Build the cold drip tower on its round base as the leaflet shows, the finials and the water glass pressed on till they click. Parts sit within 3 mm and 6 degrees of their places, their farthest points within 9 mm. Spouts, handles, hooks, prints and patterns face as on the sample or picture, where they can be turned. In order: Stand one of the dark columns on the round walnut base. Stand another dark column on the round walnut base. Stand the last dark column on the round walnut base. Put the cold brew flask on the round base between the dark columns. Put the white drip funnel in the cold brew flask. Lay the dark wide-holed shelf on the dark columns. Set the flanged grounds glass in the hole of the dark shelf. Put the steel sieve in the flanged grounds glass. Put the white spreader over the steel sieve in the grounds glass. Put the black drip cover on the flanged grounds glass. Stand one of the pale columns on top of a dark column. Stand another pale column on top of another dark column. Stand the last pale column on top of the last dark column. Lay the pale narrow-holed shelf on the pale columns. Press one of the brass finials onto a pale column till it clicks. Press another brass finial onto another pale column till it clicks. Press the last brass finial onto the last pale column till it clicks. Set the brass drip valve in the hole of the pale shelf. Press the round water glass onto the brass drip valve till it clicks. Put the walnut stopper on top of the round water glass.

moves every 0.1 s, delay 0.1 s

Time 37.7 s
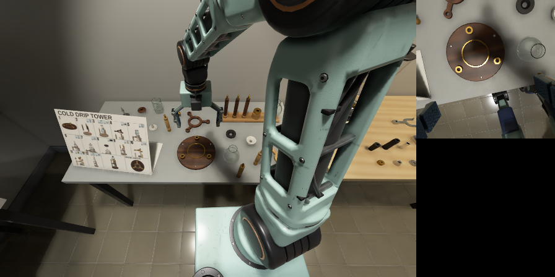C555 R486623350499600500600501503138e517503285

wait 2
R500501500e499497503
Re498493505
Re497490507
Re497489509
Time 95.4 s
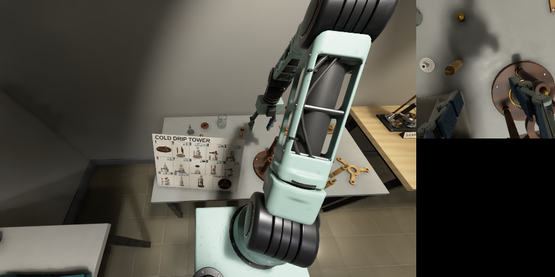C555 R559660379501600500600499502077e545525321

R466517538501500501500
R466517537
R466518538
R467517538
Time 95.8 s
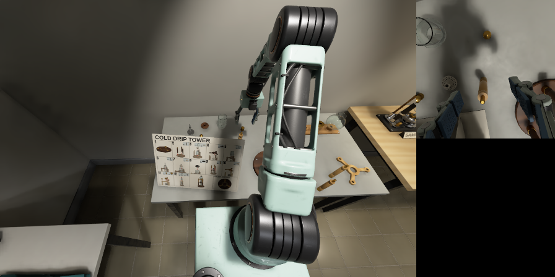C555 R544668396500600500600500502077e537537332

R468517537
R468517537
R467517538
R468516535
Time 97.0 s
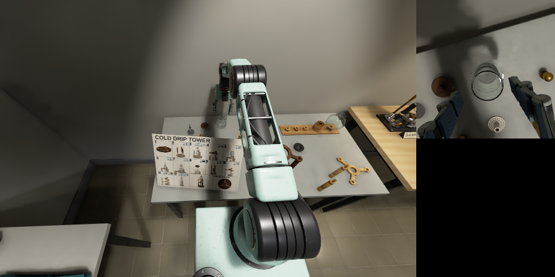C555 R518682425500600500600500502077e523572347

R502506500
R503514500
R502520500
R500520500
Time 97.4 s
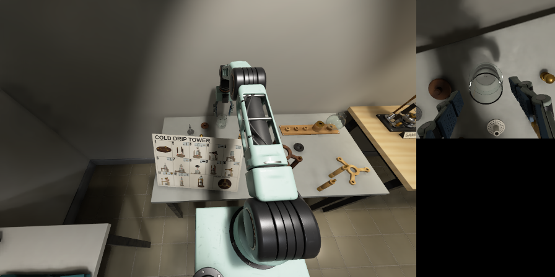C555 R519686425499600500600501502077e523574347

R500516500
R500512500
R500507499
R500502500
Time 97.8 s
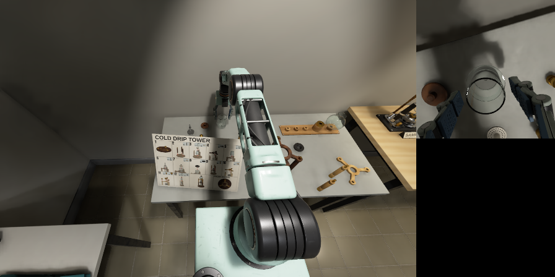C555 R519693425499600500600501502077e523580348

hold
R500500500500500500473
hold
hold
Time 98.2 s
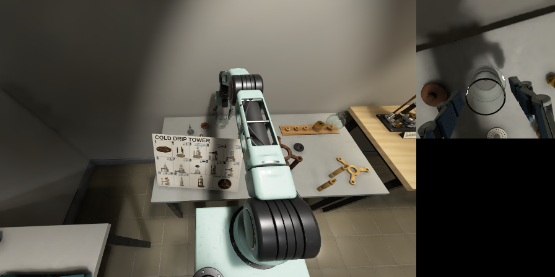C555 R519693425499600500600500502073e523580348

hold
hold
hold
R500499500500499500491
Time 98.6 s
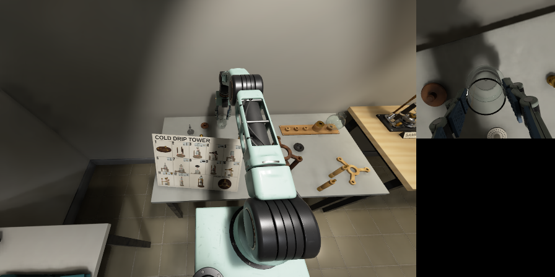C555 R519693425500600500600500502056e523580348

R500497500
R501493499
R508483495
R517474489
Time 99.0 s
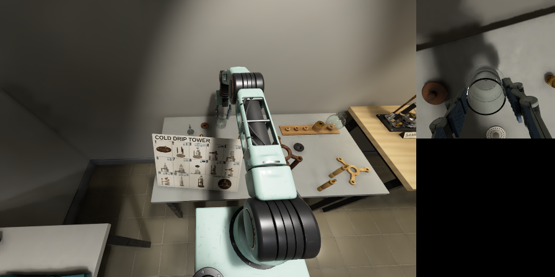C555 R519691425500600501600500503056e524578348

R527468482
R533466477
R535466474
R534466473
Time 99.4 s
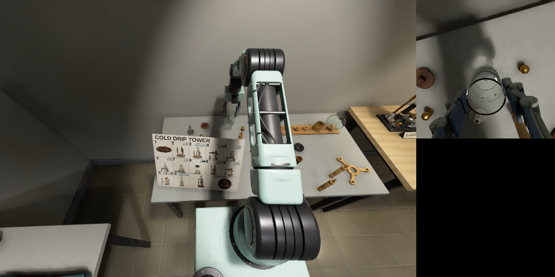C555 R531677417499600502600501503056e530559344

R533466473
R532466472
R532467471
R532467470
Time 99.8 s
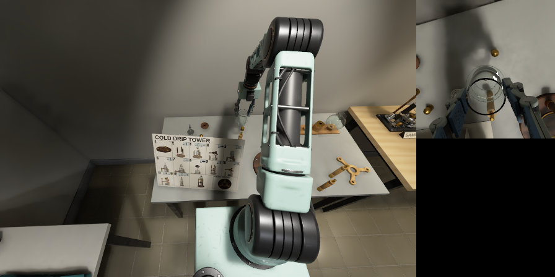C555 R546662404499600501600501503056e537541334

R532470467
R531474466
R532476464
R532477461
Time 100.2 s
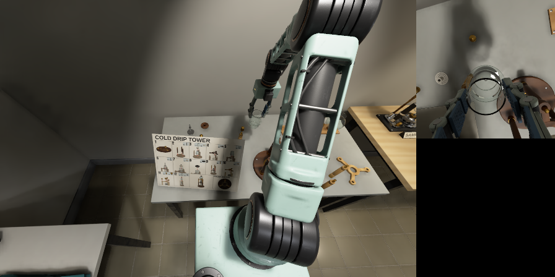C555 R560649390500600501600500503056e544526322

R531479460
R530483459
R529490456
R528497455
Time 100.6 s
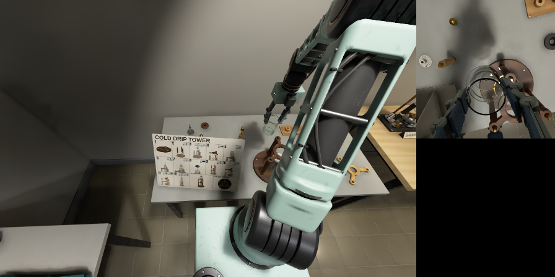C555 R573641372500600501600500503056e548516309

R526505456
R523511458
R517513468
R511512478
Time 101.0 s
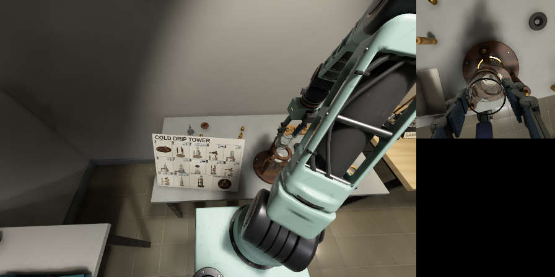C555 R584644353500600501600500503056e552511299

R505507489
hold
hold
hold
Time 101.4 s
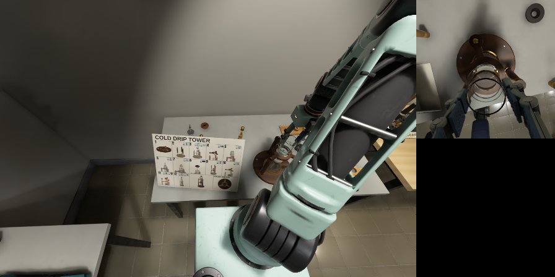C555 R586646348500600501600500503056e554511298

R500509501
R500519501
R501522501
R500519500
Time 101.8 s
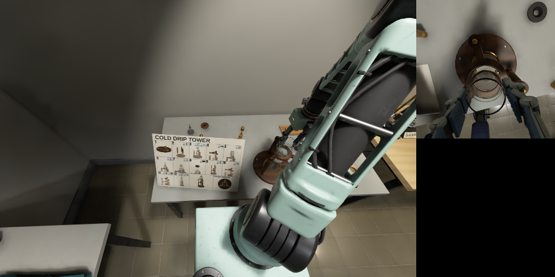C555 R586652349500600500600500503056e555513300

R500515499
R500511500
hold
R500501500
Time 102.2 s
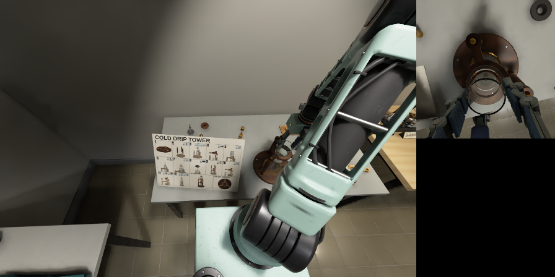C555 R586658349500600501600500503056e558516304

hold
hold
R500500500
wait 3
R500500500500500500513
hold
hold
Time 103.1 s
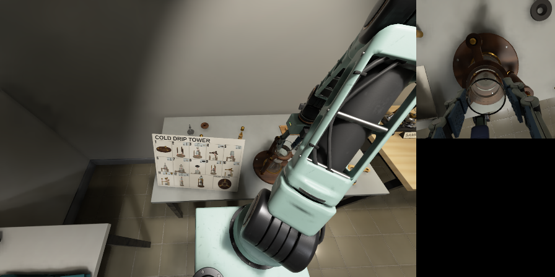C555 R586658349500600501600500503062e558516304

hold
R500498500
R500494500
R500489500
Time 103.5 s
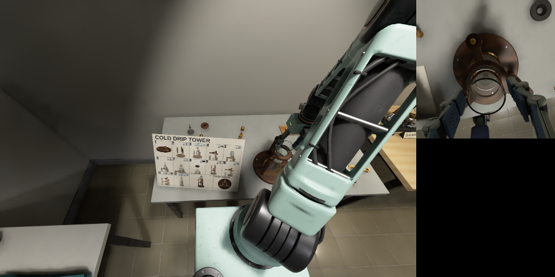C555 R586657349500600501600500503069e558516304

R500482500
R494476503
R479475510
R465482518499501500460
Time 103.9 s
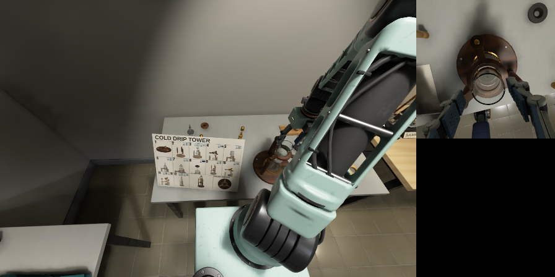C555 R584648350500600501600500503069e554513300

R458496522499500500460
R456508524500500500460
R455513524500500501468
R455515524
